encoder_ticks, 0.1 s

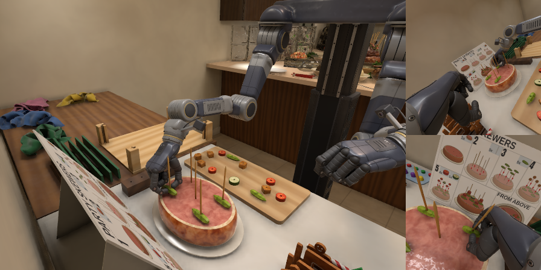R joints -4 42 3 55 13 -59 5, 679 -109 69, 0 31 -95, 100 -1 0, 4, tips 17 32 106, 18 58 108, 6 44 68, -10 42 60, -21 40 54. L joints 11 18 20 105 53 -91 -43, 495 210 193, 27 -40 -88, -78 45 -44, 13, tips 17 -27 106, 17 -66 108, 7 -44 74, -10 -40 66, -21 -39 60. Torso joints 619. Base. Camera 965 328 489, -62 -66 -43, -73 68 1
2001,2529,2081,2678,2197,1373,2105,4,17,32,106,18,58,108,6,44,68,-10,42,60,-21,40,54,2168,2252,2277,3246,2650,1011,1561,13,17,-27,106,17,-66,108,7,-44,74,-10,-40,66,-21,-39,60,619,0,0,2048

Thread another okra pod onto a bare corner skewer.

1999,2528,2081,2675,2196,1378,2106,2,17,33,105,19,56,107,6,44,68,-10,42,60,-22,40,54,2168,2251,2277,3246,2650,1011,1560,12,18,-27,106,17,-66,108,7,-44,74,-10,-40,66,-21,-39,60,619,0,0,2048
